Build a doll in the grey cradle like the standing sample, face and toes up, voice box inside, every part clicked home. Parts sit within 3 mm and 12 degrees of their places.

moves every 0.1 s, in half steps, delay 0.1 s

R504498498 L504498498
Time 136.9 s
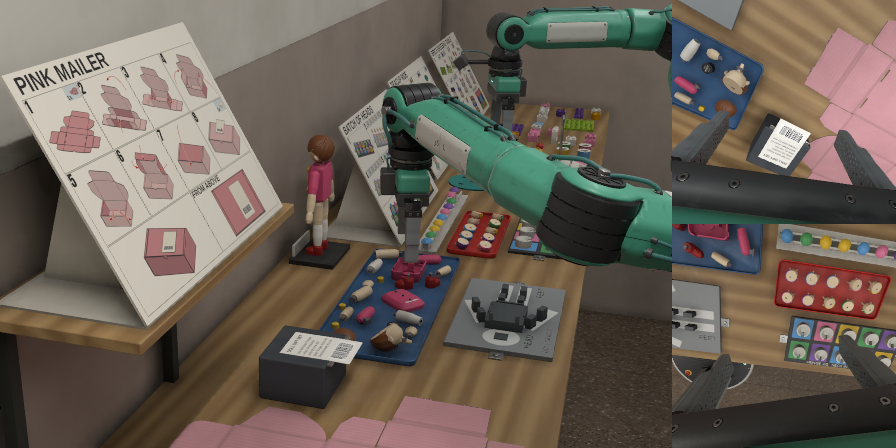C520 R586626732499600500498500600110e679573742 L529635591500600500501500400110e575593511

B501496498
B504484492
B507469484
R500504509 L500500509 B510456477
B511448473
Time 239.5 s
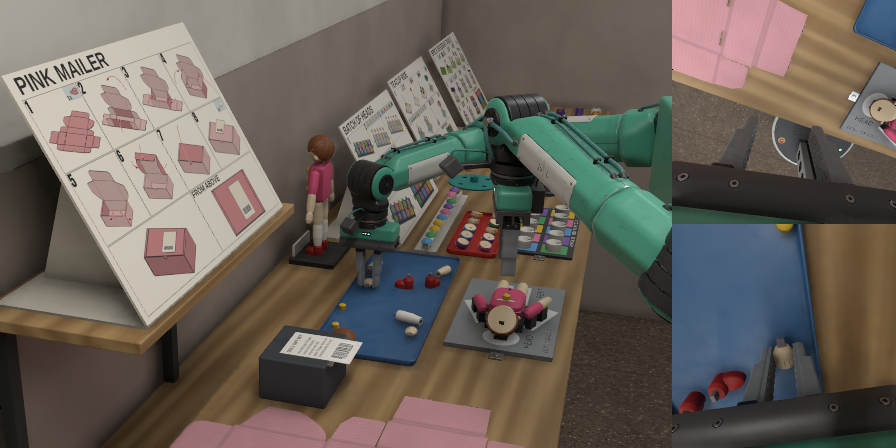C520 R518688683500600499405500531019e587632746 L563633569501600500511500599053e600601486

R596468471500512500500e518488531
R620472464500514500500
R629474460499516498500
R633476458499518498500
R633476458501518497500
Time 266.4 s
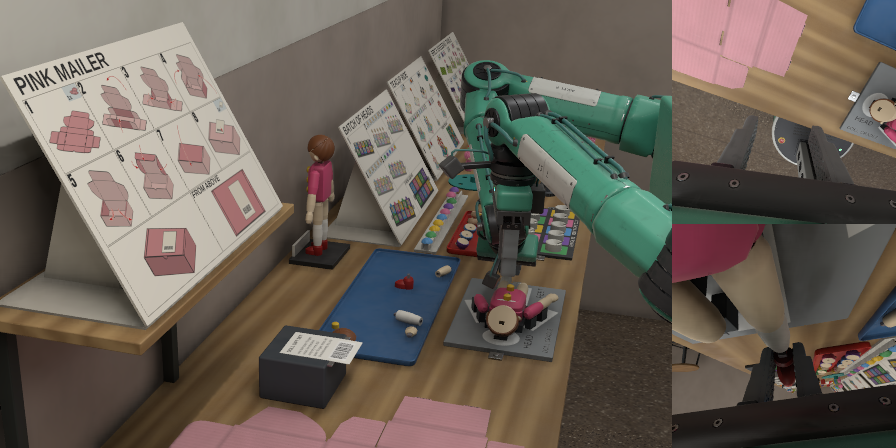C520 R588683685521571567404500529019e578602731 L563633568501600500511500599053e600601486

hold
R501504497e497498492
R501508494e495492482
R499506491e494486480
R499500491e496484479
R499500491e495490482
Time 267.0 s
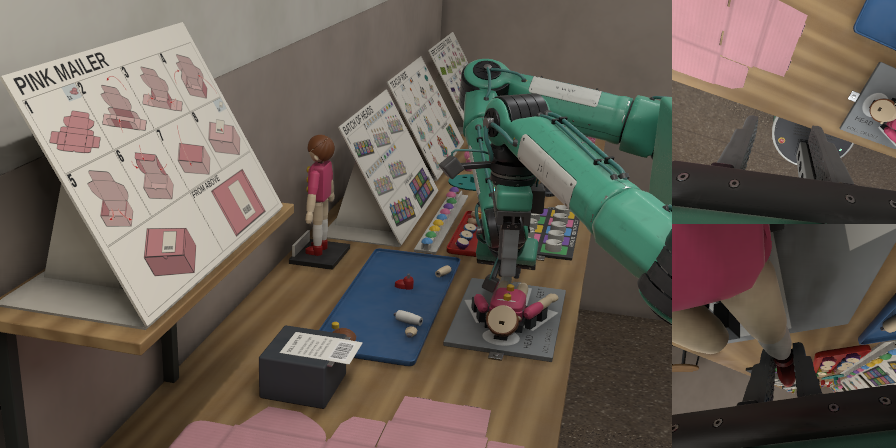C520 R587685684521571567404500529019e577599727 L563633568501600500511500599053e600601486

R499500491
R497500488
R498500487
R498500487
R496502483
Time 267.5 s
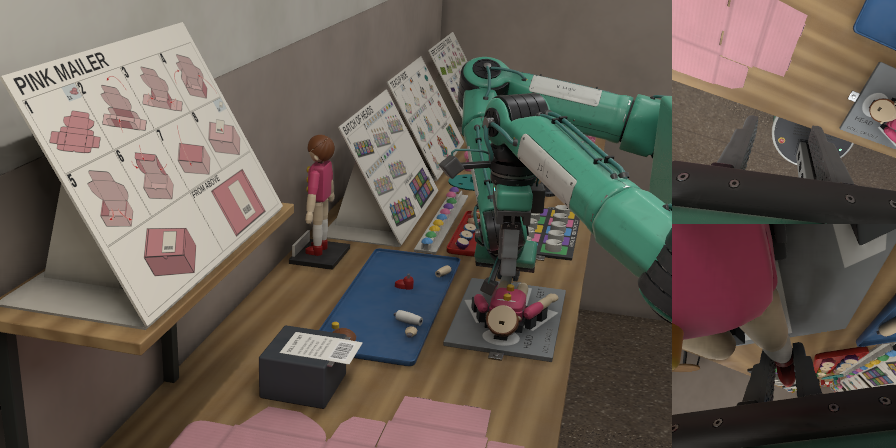C520 R587685681521571568404500529019e576599724 L563633569501600500511500599053e600601486

hold
hold
hold
R499500491
R499498496
R501498502
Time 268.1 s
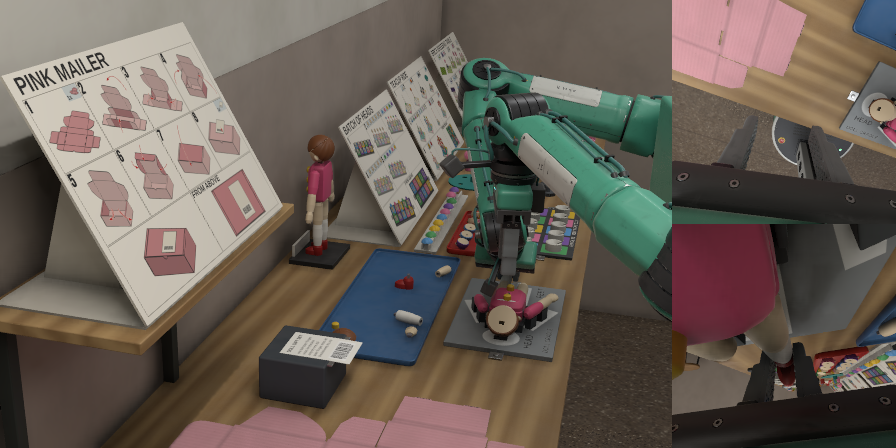C520 R587685681521571568404500529019e576599723 L563633569501600500511500599053e600601486

R502496503
R502496503
R502498503498500501510
R502498503498500501505
hold
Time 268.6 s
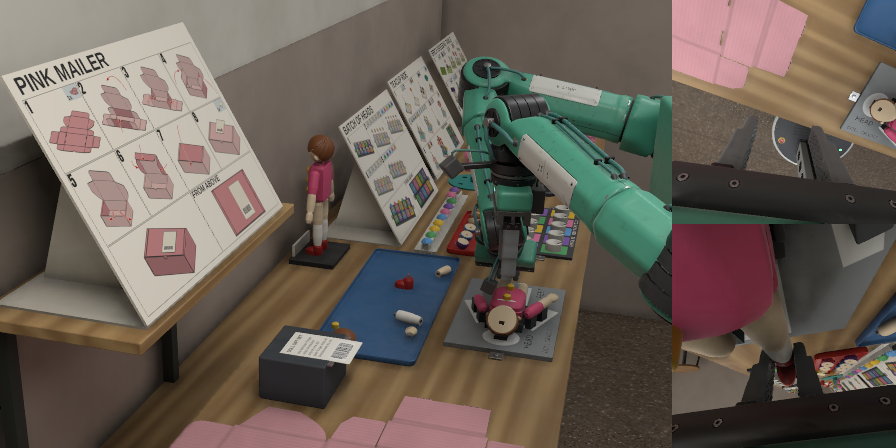C520 R586685682521571567404500529029e576599725 L563633568501600500511500599053e600601486

hold
R503500501
hold
hold
hold
R501476502
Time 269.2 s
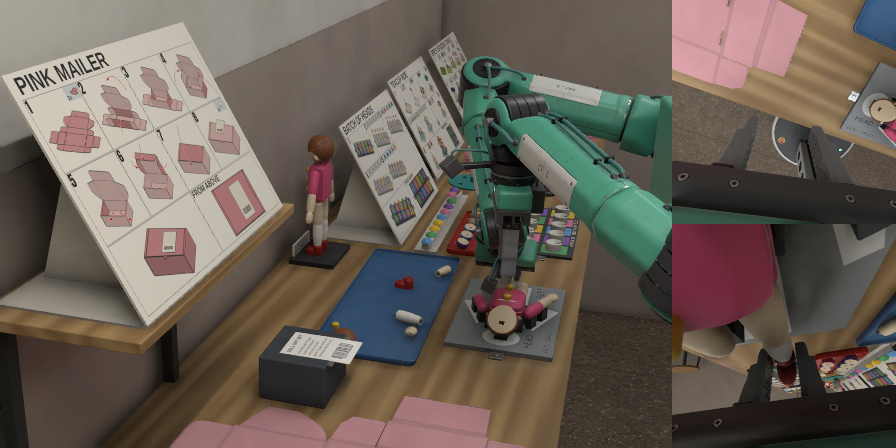C520 R587685682520572567404500529024e576599725 L563633568501600500511500599053e600601486

R496456498499506503500
R474450479495532515500
R446458459490558528500e510472508
R425482444486578538500e505486504
R418508437484586542506e498506497
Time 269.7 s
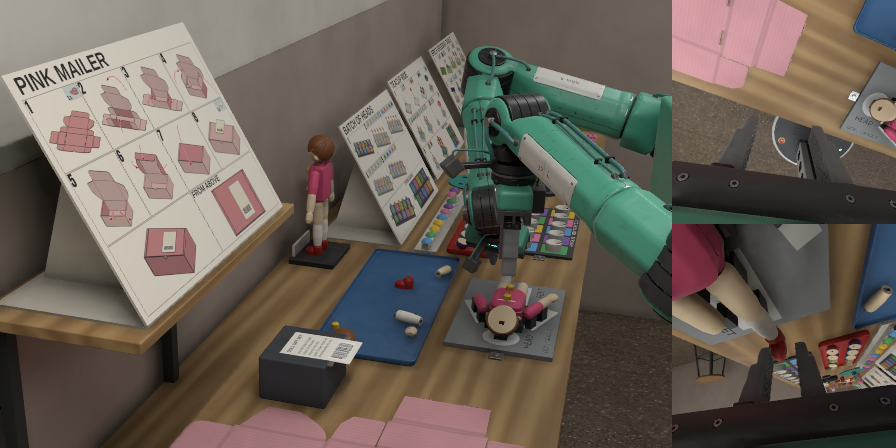C520 R579675676528578556417490555024e579592727 L563633568501600500511500599053e600601486

R413522433484590544500e495516496
R410524432485592546500e494516494
R407524432484592544500e493512490
R406522433482590545500
R402522435483590547500
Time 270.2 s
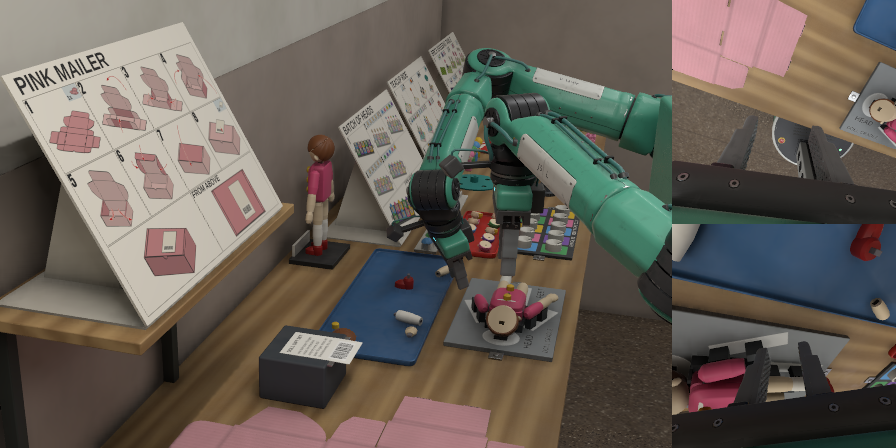C520 R554680658526595520492482598030e577595725 L563633568501600500511500599053e600601486

R404520438484588544500
R421516449485572536500e492504477
R445510464489552527500
R471504481494528516500
hold
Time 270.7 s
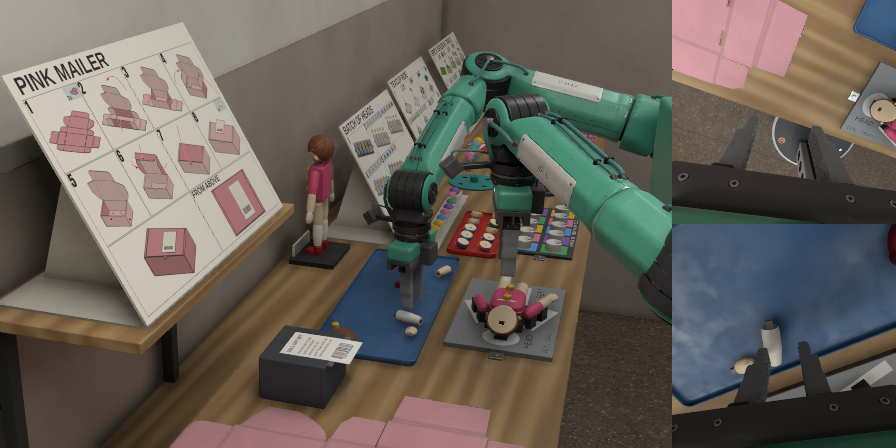C520 R534684645501600499555500583030e576596721 L563633568501600500511500599053e600601486

hold
R504500502
hold
hold
R502514499
R502528499
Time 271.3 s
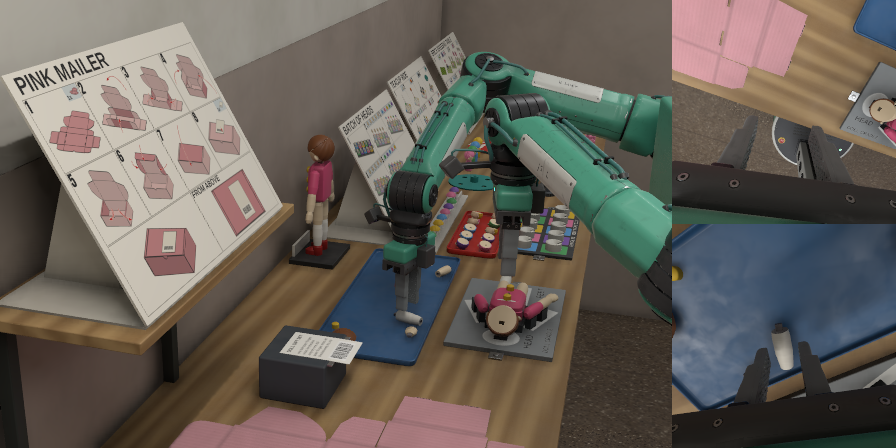C520 R533684644499600499556501583030e576596721 L563633568501600500511500599053e600601486

R502536499
R502530499501500502500
R503518501
hold
hold
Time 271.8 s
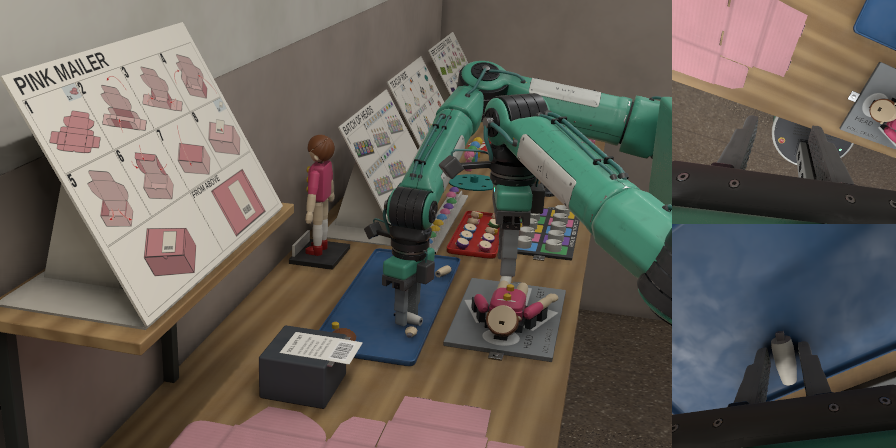C520 R533692644499600500556501583030e575600719 L563633568501600500511500599053e600601486

R502498503500500500470
hold
R503498501
hold
hold
hold
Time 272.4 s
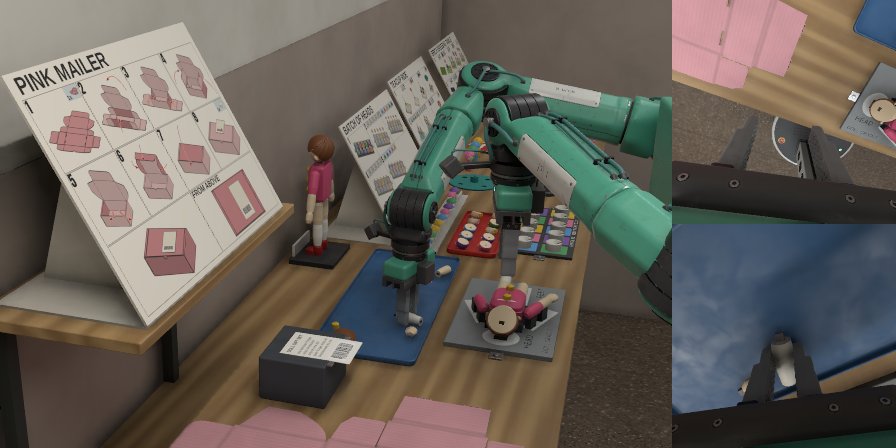C520 R533692644499600500556501583019e575600719 L563633568501600500511500599053e600601486

R501476502
R505454504500496500500e506474506
R522428512500480500500e515458523
R546420522500460500500e525452541
R576440539500436500500e531464561
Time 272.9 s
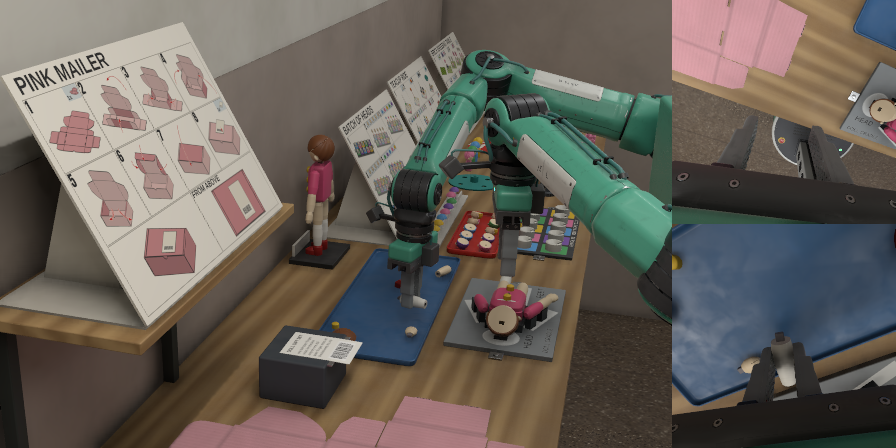C520 R538679646499600499544501590019e578592724 L563633568501600500511500599053e600601486

R597470549500414500500e534482573
R607492554501404497500e535494575
R610498554501402497500e536500570
R610500554502402499500e538502568
R609500553502402499500e539502563
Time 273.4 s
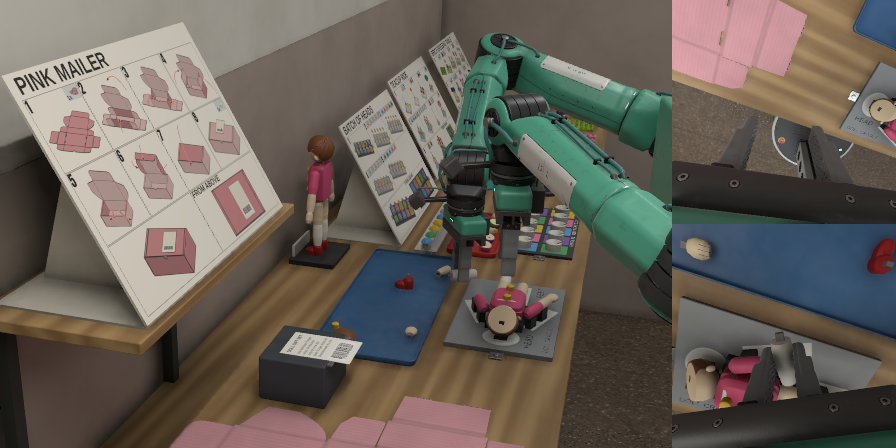C520 R565675659498600499462500593019e588589744 L563633568501600500511500599053e600601486

R610502554502402499500e541504559
R609504553502404499500e542508561
R598512548502412499500e537512552
R581526540502428499500e526516540
R550538525502456499500
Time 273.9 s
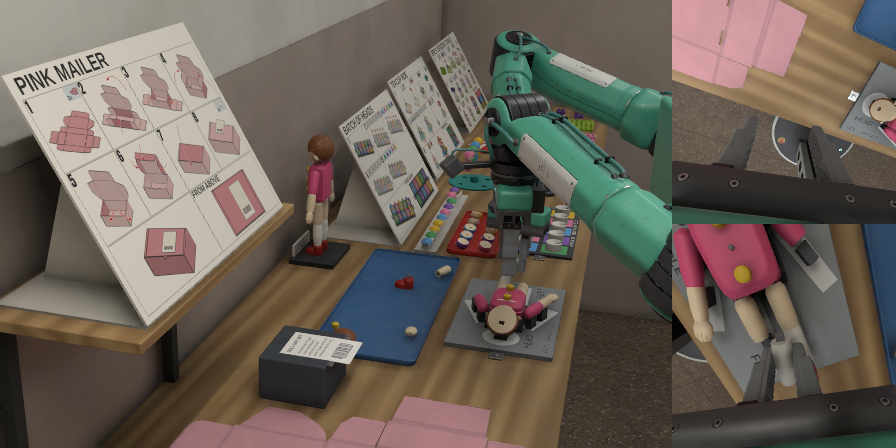C520 R590678672498600500407499537019e598591758 L563633569501600500511500599053e600602486

R524542511499480498500
R507528503
R503510501500500500500
hold
hold
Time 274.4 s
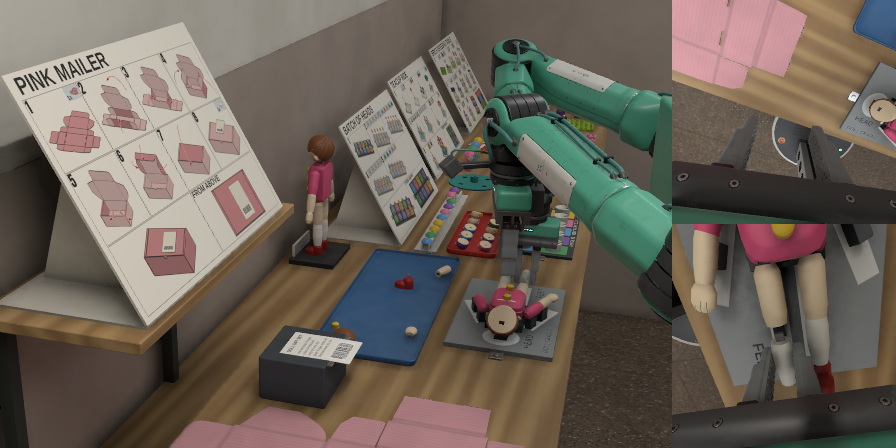C520 R593684673499600499404499528019e597595759 L563633569501600500511500599053e600601486

hold
hold
R501502497
R501504494500502500500
R499502491
R498500489
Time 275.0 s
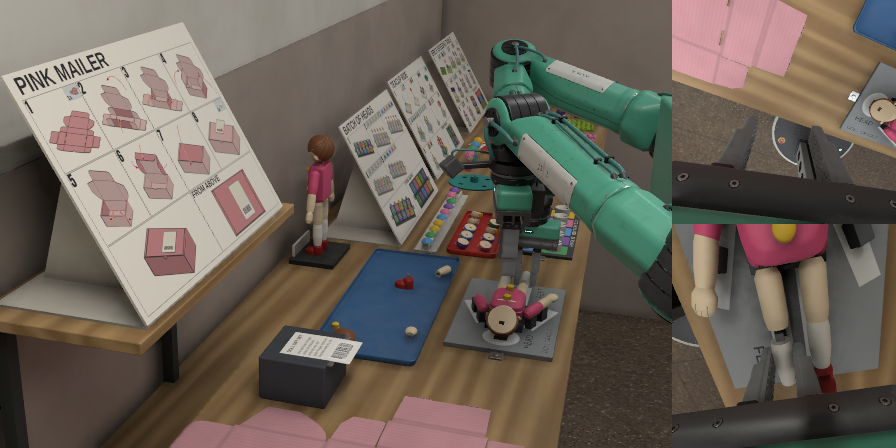C520 R593685672499600500404499529019e596595757 L563633569501600500511500599053e600601486

R498500487
R498500487
R497500485
R496502483
R495502482498500501500
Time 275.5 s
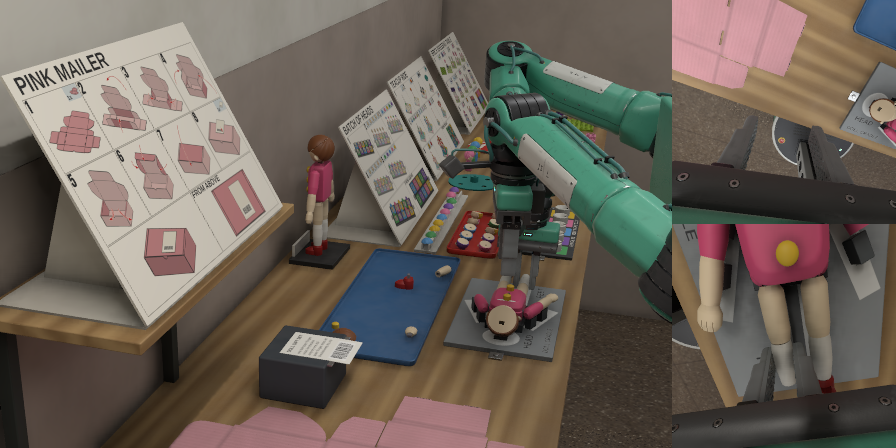C520 R592685669499600500404499529019e593595754 L563633569501600500511500599053e600601486

R495502477
hold
hold
hold
R497502485497504502500
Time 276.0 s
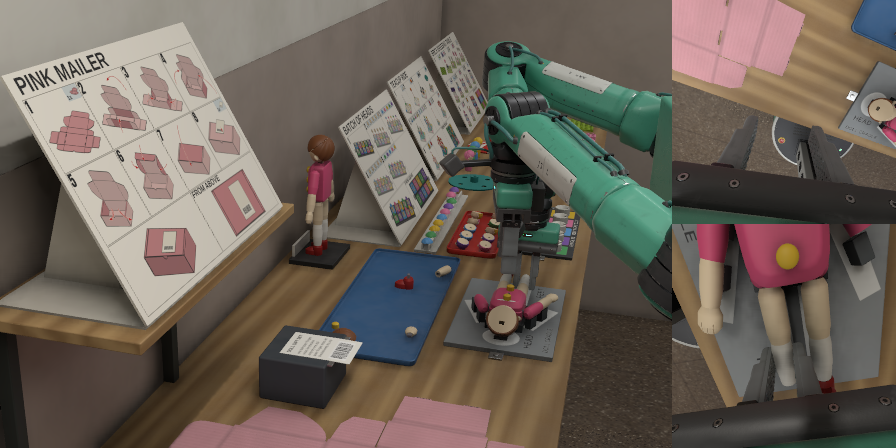C520 R592685668500600501405499530019e592595752 L564633570501600500511500599053e600601487

R503500491497506502500
R506500498498508501500
R508498502500508500500
R507498503500506500500
R504498502498502501510
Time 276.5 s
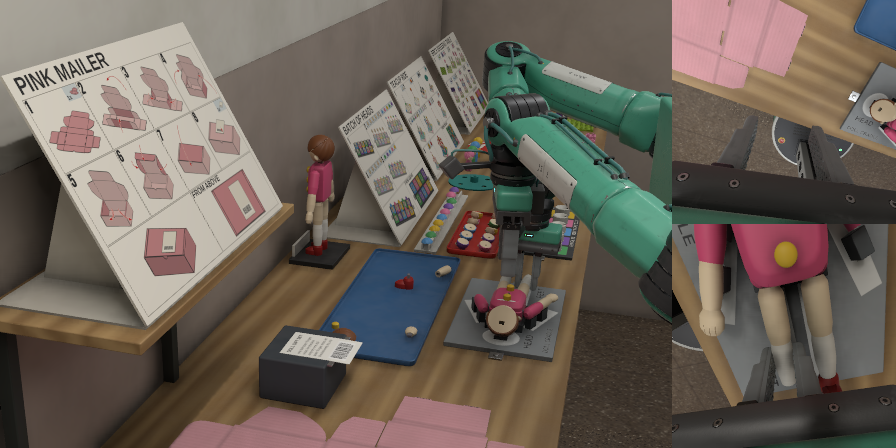C520 R593685668499600502406499535019e592595753 L563633568501600500511500599053e600601486

R503500501498500501504
hold
hold
R501498502
R499498503500498500500
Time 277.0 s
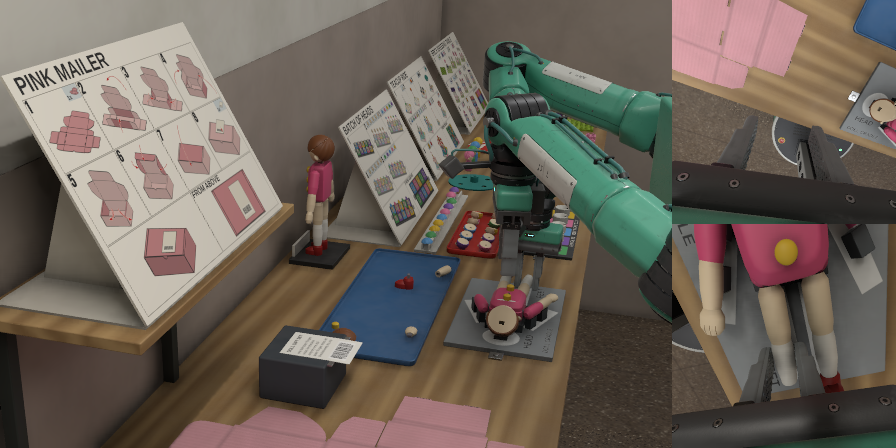C520 R593685669499600501406499535023e593595754 L563633568501600500511500599053e600601486

R498498504500494500500e502494499
R495498503500492500500
R495498503500492500500
R499500503
R503500501
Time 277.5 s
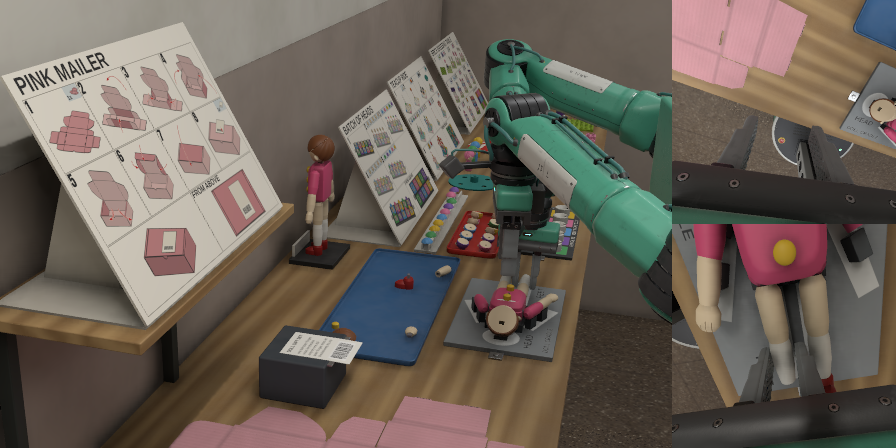C520 R592685669499600501405499530023e593594754 L563633569501600500511500599053e600601486

hold
hold
hold
R502480503 L490508514498500501467
R501460509 L477520530498498501500
R497440535 L458536552500498500500
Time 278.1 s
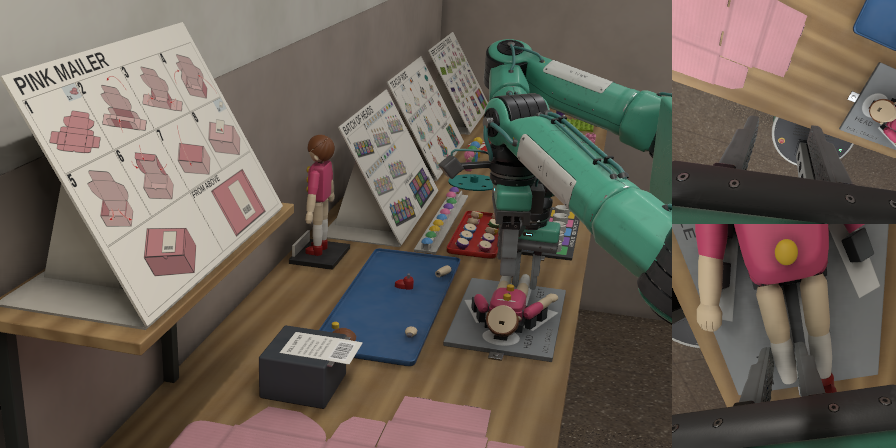C520 R592682669499600501405499530023e595592755 L562635570500600500511500599030e597601489

R494430564 L442550572
R490424590 L431558584500498500500e420506572
R487428604499500498500 L425562590501496502500e422508578
R488428609 L424564591501496502500
R488428609e617510569 L422566589501496502500
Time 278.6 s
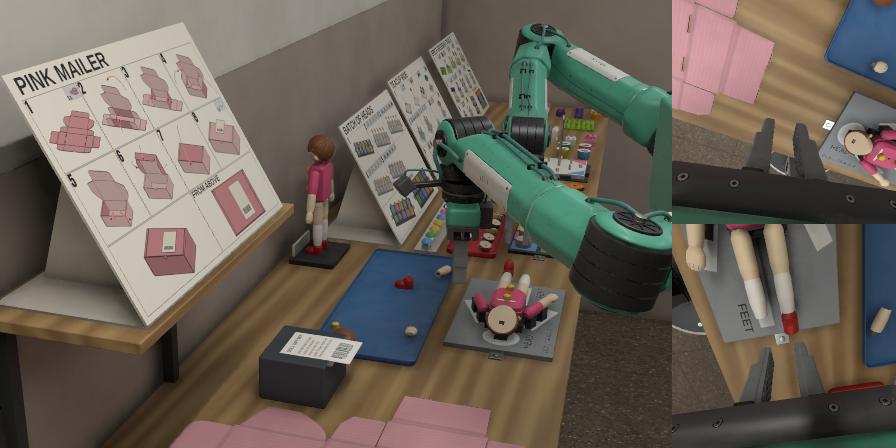C520 R589664690500600500405500530023e622588777 L545649590501600500509500600020e578604506

R487428607e611510556 L421564588
R485430608 L423566587499496503500
R485428608 L424566588
R485428608 L422564589501496502500
R488432601502500499500 L421564588e458532607
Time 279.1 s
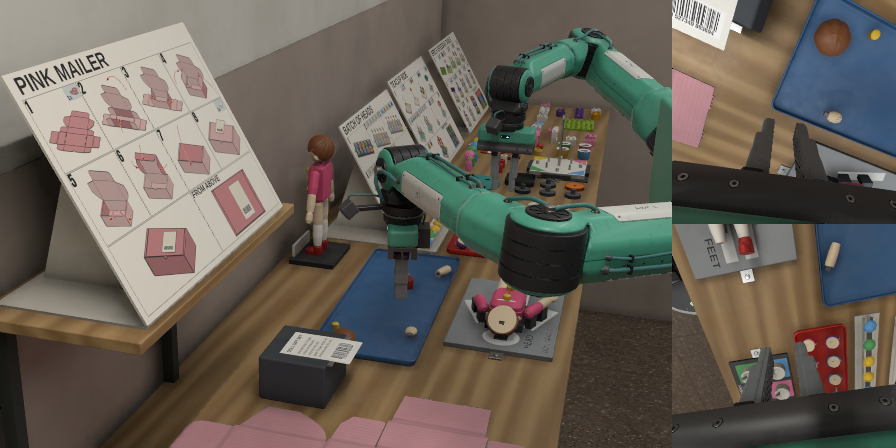C520 R586646718500600500405500530023e649594788 L524666613501600499506501600020e562612532

R488438591 L422564585501498502500e464534612
R491452570502500499500 L425562583501498502500e473534611
R495466547 L432558576501496502500e481534609
R497482521 L446542557
L464526536
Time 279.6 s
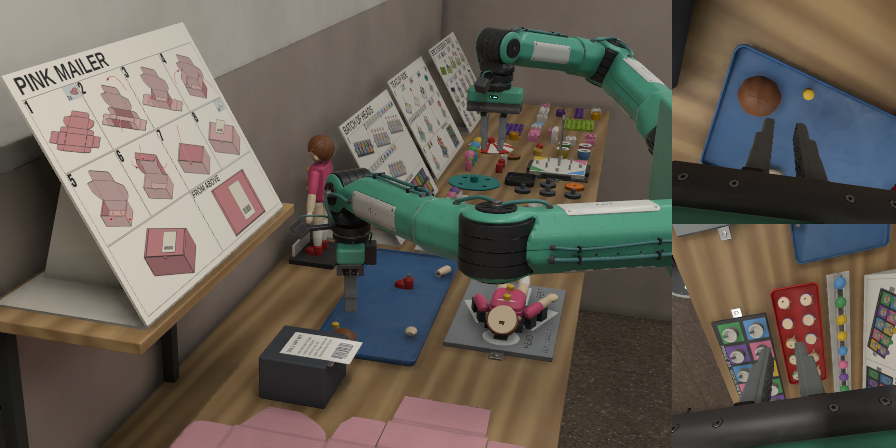C520 R583634738500600500404500530023e657598790 L505683635502600500503500600020e556620559

L484510515
R502498496
L502496499
hold
hold
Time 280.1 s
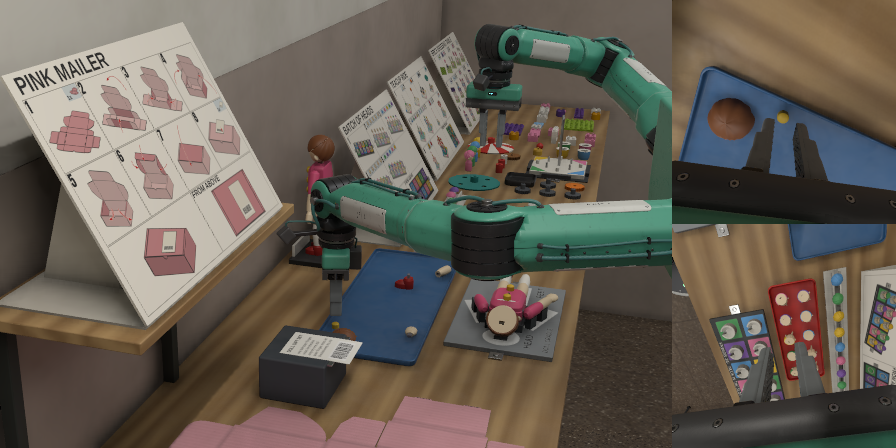C520 R583633738500600500405500530023e657598790 L502686639501600500503500600020e555621563

hold
R501498494 L501498497
L501498494
hold
hold
hold
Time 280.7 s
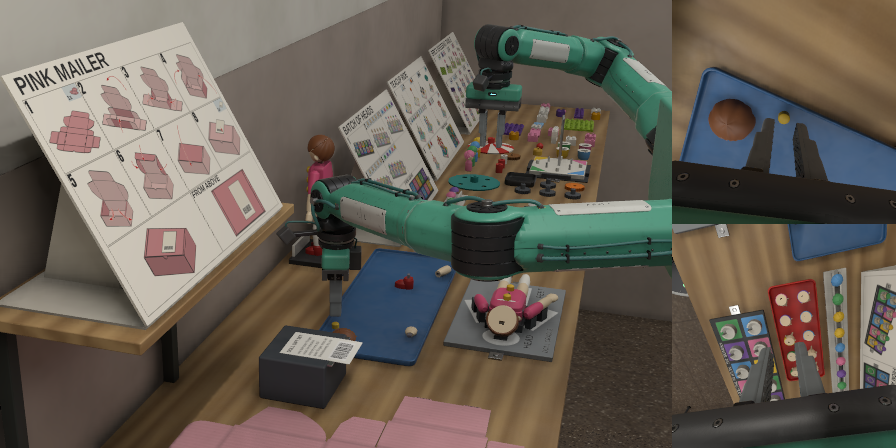C520 R583633737500600500405500530023e656597790 L501686638501600500503500600020e555621562

L503512498
L503526498
L503534498501500502500
L503530498
L503518498
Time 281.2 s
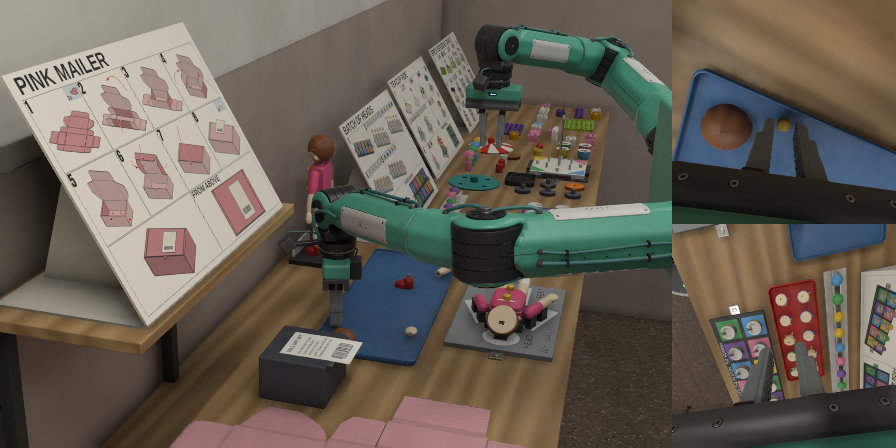C520 R583633737500600500405500530023e656597790 L502692638500600500503500600020e556624562

hold
hold
L502498499500500500479
hold
hold
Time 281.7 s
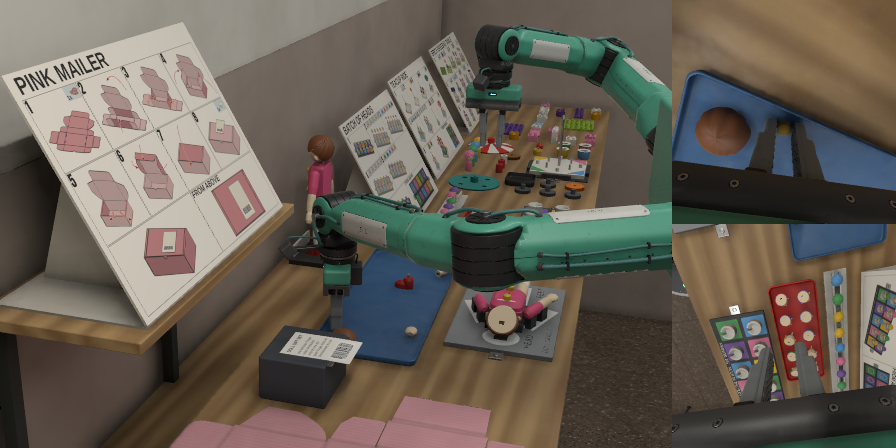C520 R583633737500600500405500530023e656597790 L502693638500600500503500600013e556625563

hold
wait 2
L505482497500498500500
L515466497500496500500
R502496496 L547460502500484500500e500474481
L585464506500472500500e504474462
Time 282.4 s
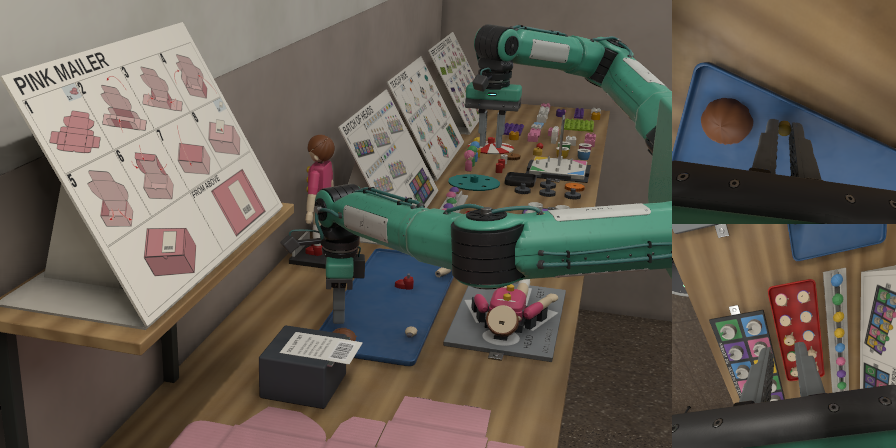C520 R583633737500600500405500530023e656597790 L506688639500600500498500600012e556622560

L613470507500462500500e504484459
L623474508500458500500e505490463
L626476510501456497500e505488471
L629476511501456497500e503486479
L631476510501456497500e502490489
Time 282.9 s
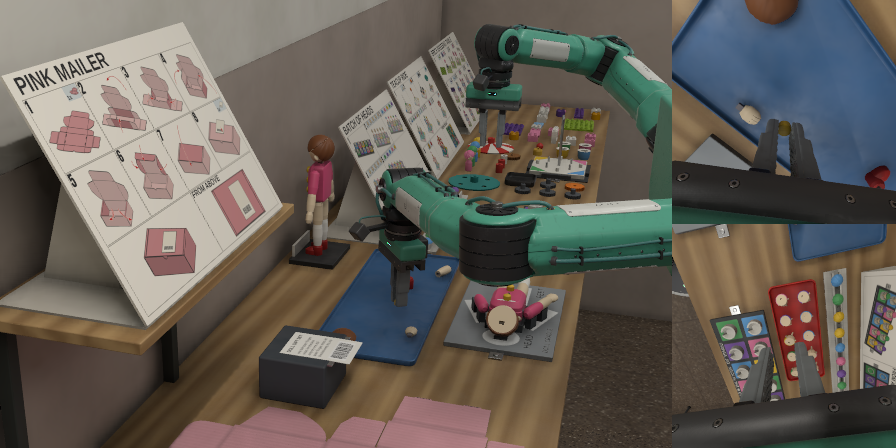C520 R583633737500600500405500530023e656597790 L537681641499600501461499592012e557617550

L629476511501458497500e499494498
L628474509502456499500e499490503
L628478509500456500500e497492514
L621478509499458498500e495488522
L609482509501464497500
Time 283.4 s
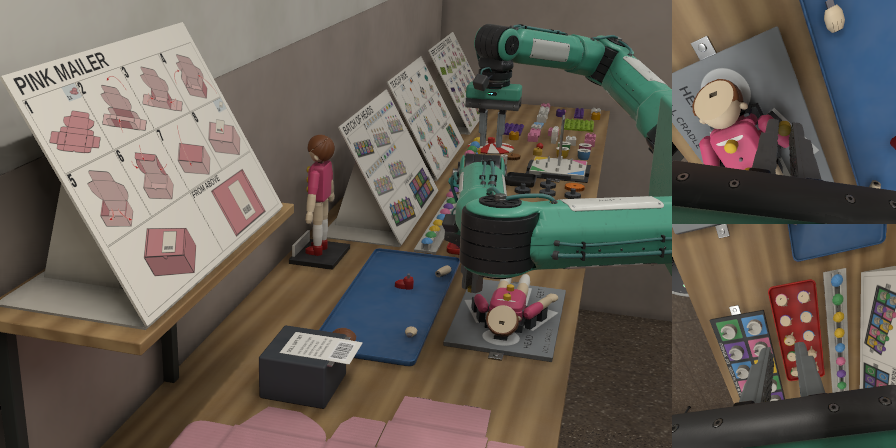C520 R583633737500600500405500530023e656597790 L570675644499600501429499571012e557614552

L578494506502474499500
L547508502500484500500
L522510500
hold
hold
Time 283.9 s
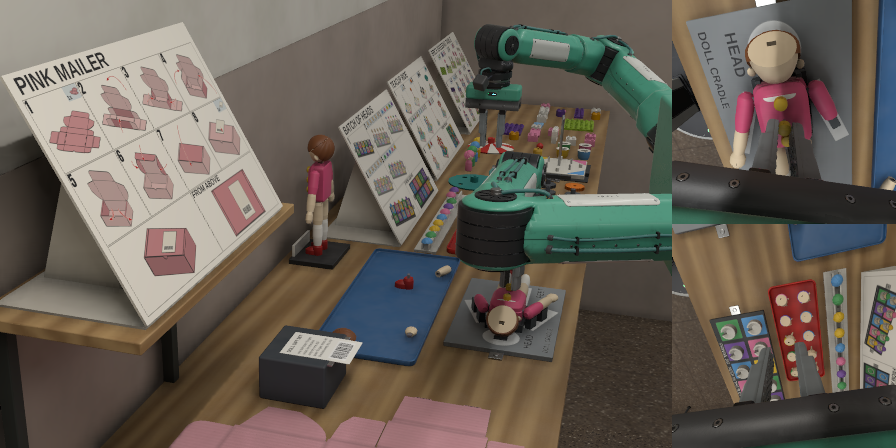C520 R583633737500600500405500530023e656596790 L581675645500600501421499561012e556614555

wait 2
L501500497
L499502496
L502506496
L503510498
L502512499
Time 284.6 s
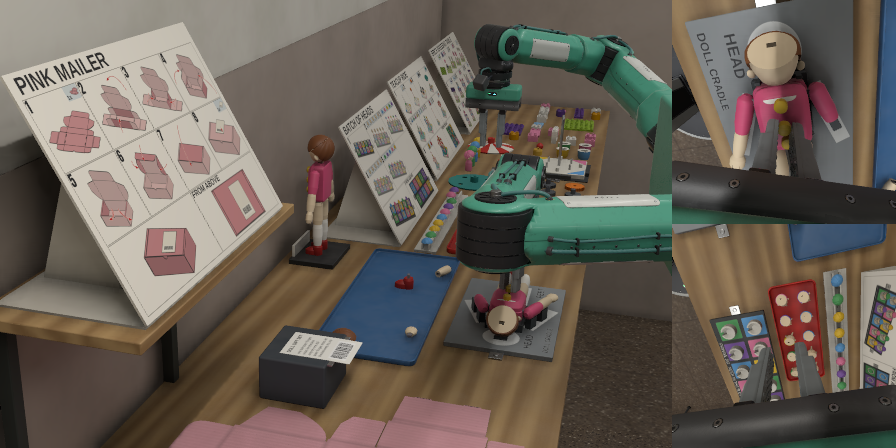C520 R583633737500600500405500530023e656596790 L581677645500600501421499561012e556615555

L501512497
L502514499
L501516497
L501516497
hold
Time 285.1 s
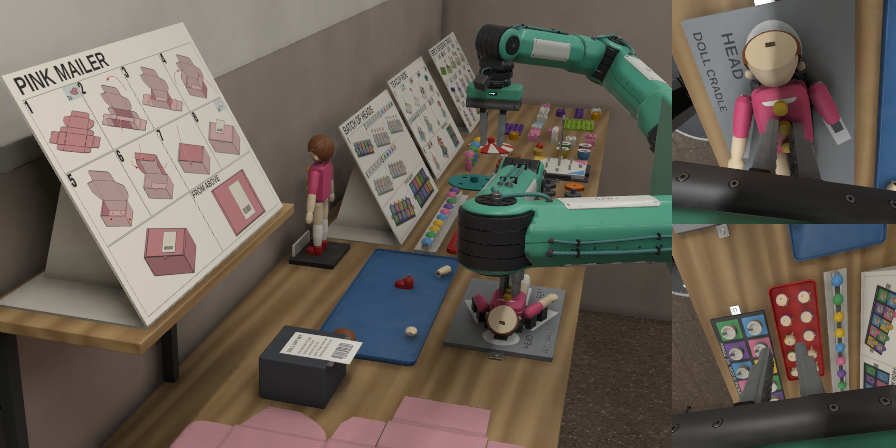C520 R583633737500600500405500530023e656596790 L581678645499600501421499561012e556616555

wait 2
L502506499
L502500499
L501498497
L502498496502500499510
L503498498500500500505
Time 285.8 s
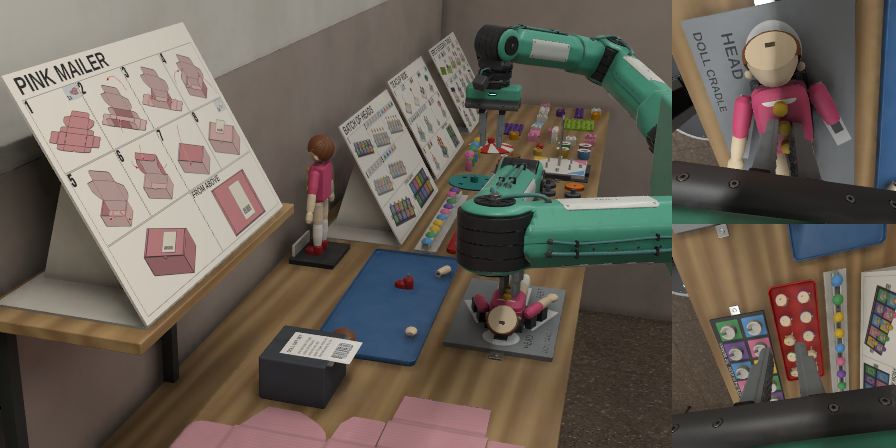C520 R583633737500600500405500530023e656597790 L581678645500600501421499561012e556616555

hold
hold
hold
L501498497
hold
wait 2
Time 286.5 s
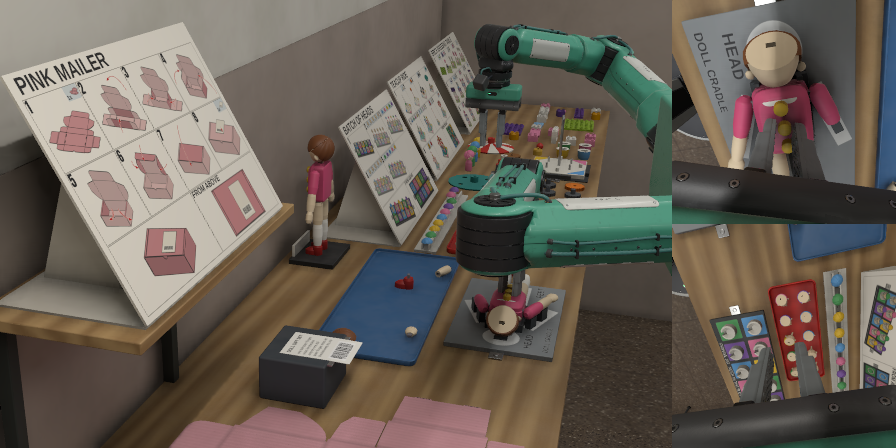C520 R583633737500600500405500530023e656596790 L581678645500600500421499561017e556616555

L499480503500494500500
L497466509500482500500
L488476529497450499500e497480535
L480496549494420499503
L475508560493406500500
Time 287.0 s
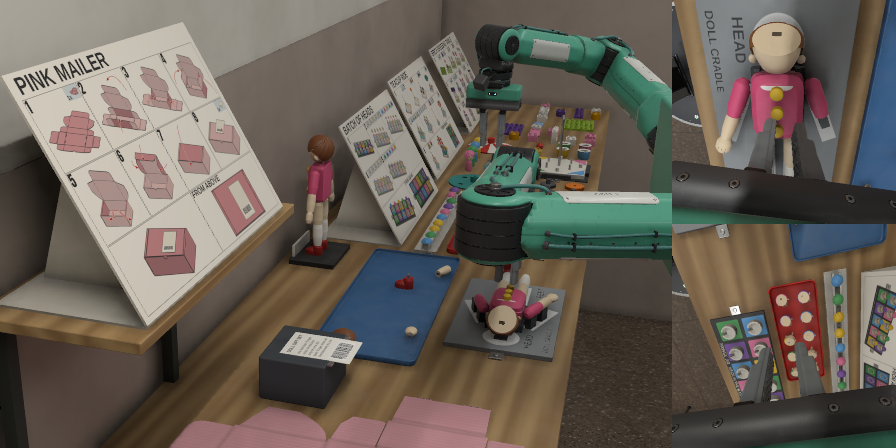C520 R583633737500600500405500530023e656598790 L578674651500600498405501531019e555613562

L473510561493404500500
L476514559492404498500
L476512559494402499500e502508561
L475512560493402500500e505504562
L473512561492402503500
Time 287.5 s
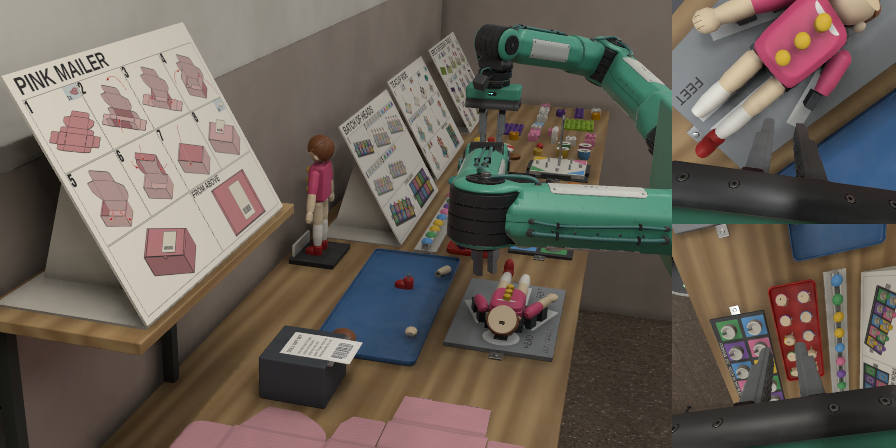C520 R583633737500600500405500530023e656597790 L571677667506600493416501446020e556614579

L476512561491404504500
L475510560489404505500
L475512560487404506500e516504571
L475512560486404507500e519500576
L475510560486404507500e523504576
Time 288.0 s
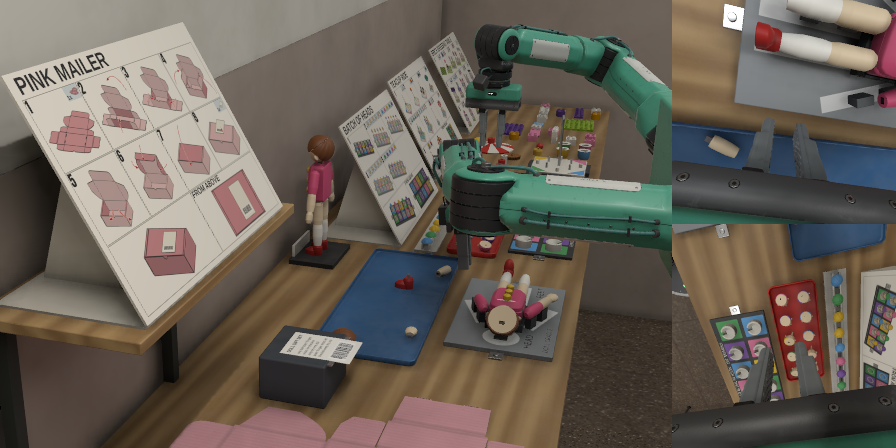C520 R583633737500600500405500530023e656597790 L564681684510599488489489401020e559616598

L477512560486404507500e527508578
L475512560486404507500
L475510557487408509500
L480508546488424508500
L489504534492446506500
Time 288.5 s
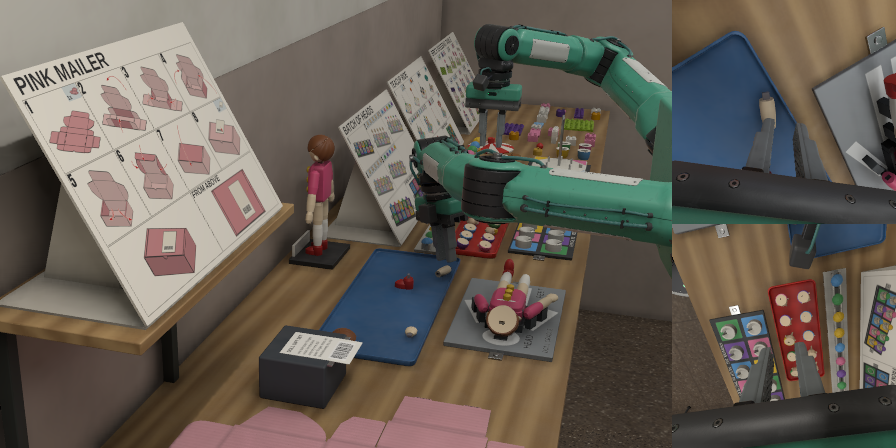C520 R583633737500600500405500530023e656597790 L558684700516598485565478427020e567619617

L495500518497472502500
hold
L501498497501498502500
hold
hold
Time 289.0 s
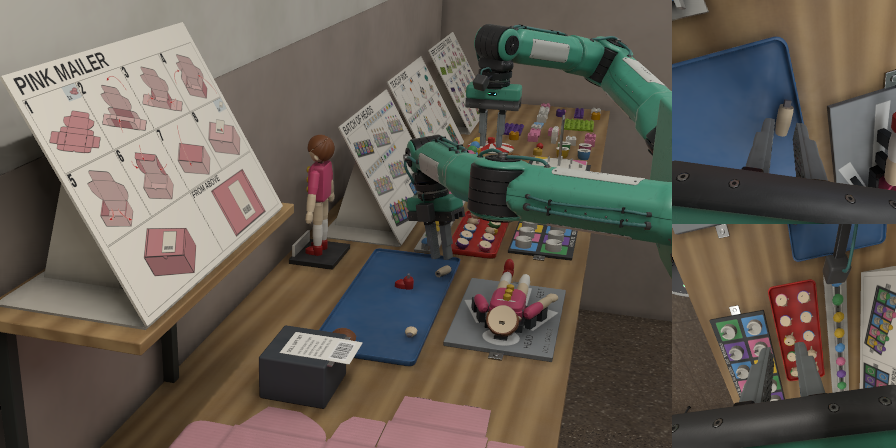C520 R583633737500600500405500530023e656597790 L557684702517597485574478437020e569620619

L506514494500502500500
L507528493
L508534490e501516502
L506530491
L506518494
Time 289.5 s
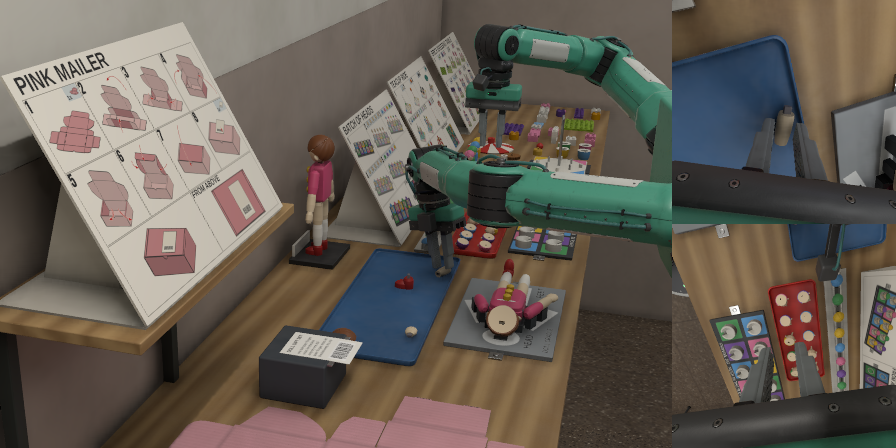C520 R583633737500600500405500530023e656597790 L558691701517597485574477436020e569622619

hold
hold
L501498497500500500479
hold
hold
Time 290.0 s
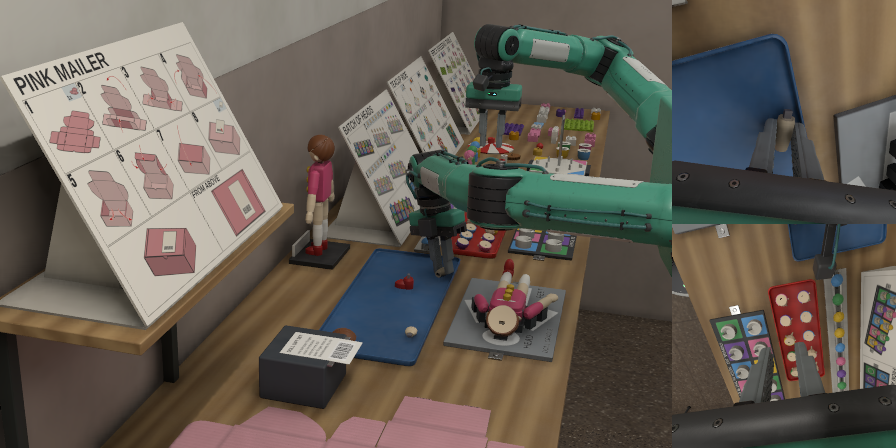C520 R583633737500600500405500530023e656597790 L558692701517597485574477436015e569623618

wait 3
L503478493500506500500
L506460487503518501500
L510462467507548503500
L514478448509578503500e472478447
Re500500500 L513486436511594502500e469476434
